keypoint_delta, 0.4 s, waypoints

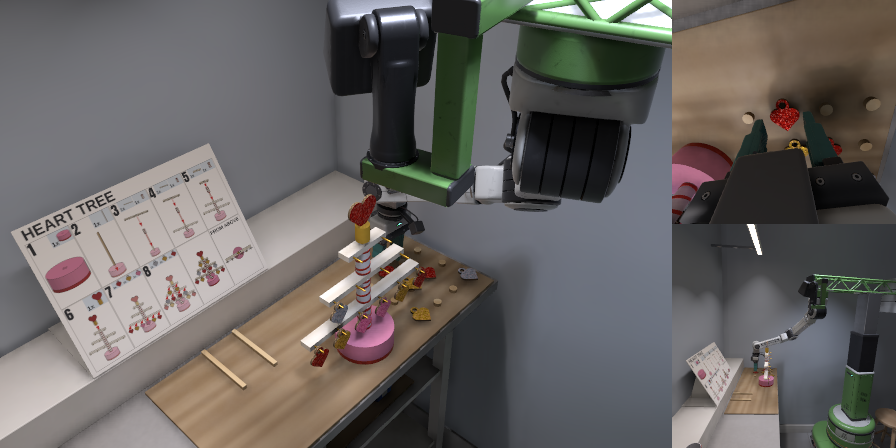R 81 905 1123, -7 99 -8, 69 11 72, 49. Base. Camera 962, -3 58 81, 100 4 0

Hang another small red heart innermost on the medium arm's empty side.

R498528498500500501501500500 B500500500
